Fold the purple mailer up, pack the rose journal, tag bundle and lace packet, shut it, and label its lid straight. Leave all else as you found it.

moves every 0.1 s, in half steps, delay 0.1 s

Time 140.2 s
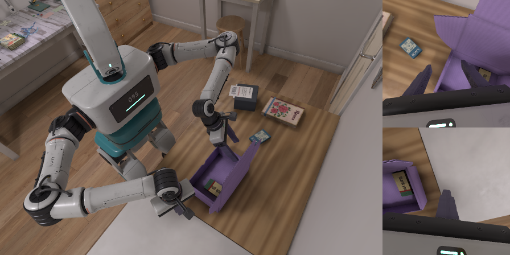C554 R469708311500600500414500448000e395636297 L527709372544589488489492401083e522638449

L547498562500468512500
L545500563503468514500
L545500563503470514504
L547498562500470512500
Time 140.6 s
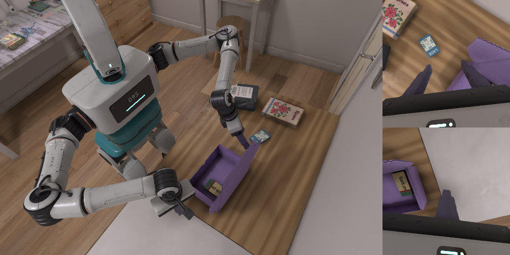C554 R469708311500600500414500448000e395636297 L539709388536593500517493402083e524638462

L546500560500468512505
L543506553502470512500
L541514543502474510500
L539524533502478510500
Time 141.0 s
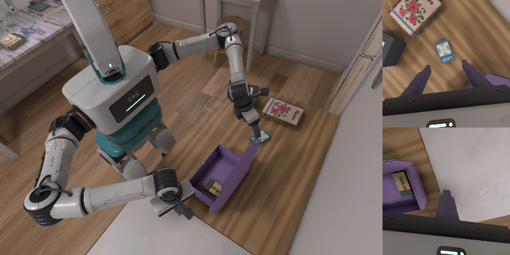C554 R469708311500600500414500448000e395636297 L547709398527596506537496407088e524640468

L537538521500480508500
L540560508499480506500
L543572500501482506500
L528548497501490504500
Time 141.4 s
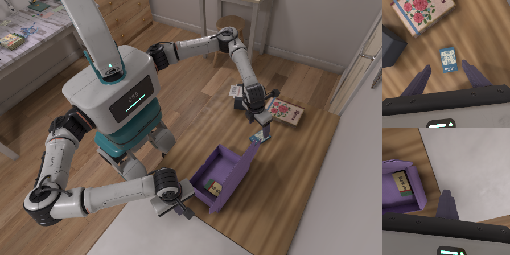C554 R469708311500600500414500448000e395636297 L556720402519598510551499414088e525645468

hold
L500498498
hold
L500506500
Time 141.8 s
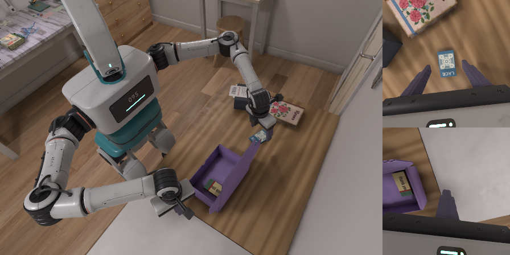C554 R469708311500600500414500448000e395636297 L558724402518598511553500416088e525648465

L502528500500502500500
L502552500500504500500e501516496
L500552500e501516496
L500536500e501514496
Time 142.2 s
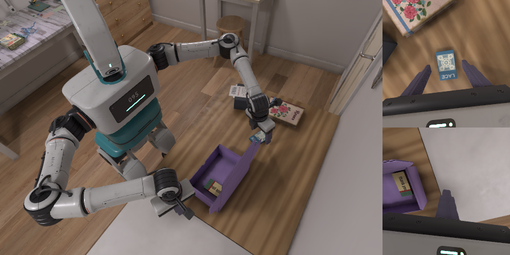C554 R469708311500600500414500448000e395636297 L559733402518598511552500415088e525651465

L500518500e500506500
hold
hold
L500500500500500500497
hold
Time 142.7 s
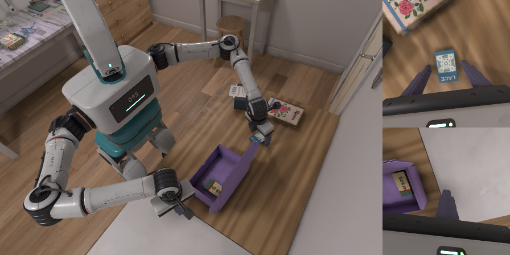C554 R469708311500600500414500448000e395636297 L559735402518598511552500415088e525652464

hold
hold
L500500500500500500497
hold
L500500500500500500497
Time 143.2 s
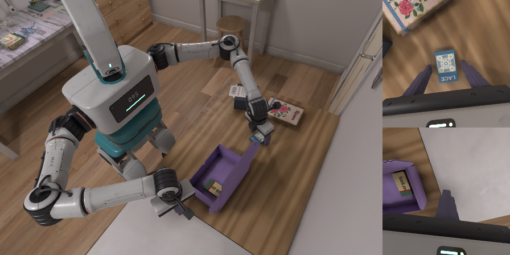C554 R469708311500600500414500448000e395636297 L559735402518598511552500415083e525652464

hold
L500500500500500500497
hold
L500500500500500500497
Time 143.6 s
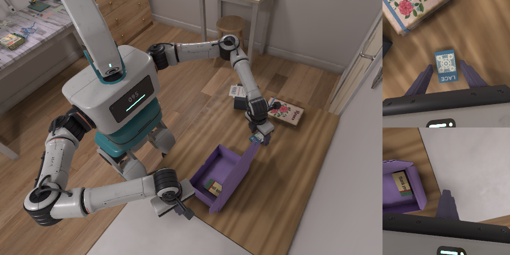C554 R469708311500600500414500448000e395636297 L559735402518598511552500415077e525652464

hold
L500500500500500500497
hold
L500500500500500500497
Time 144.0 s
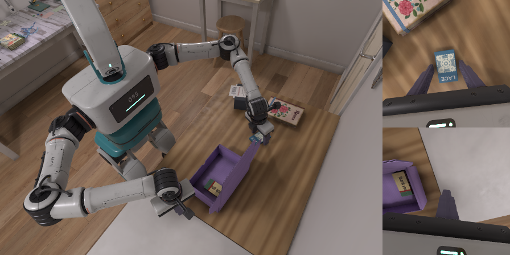C554 R469708311500600500414500448000e395636297 L559735402518598511552500415071e525652464

hold
L500500500500500500497
hold
L500500500500500500497
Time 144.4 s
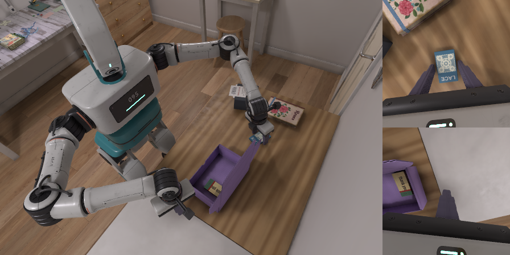C554 R469708311500600500414500448000e395636297 L559735402518598511552500415065e525652464

hold
L500500500500500500497
hold
L500500500500500500497
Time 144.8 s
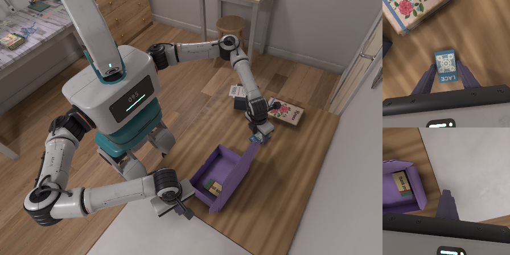C554 R469708311500600500414500448000e395636297 L559735402518598511552500415059e525652464

hold
L500500500500500500497
hold
L500500500500500500497
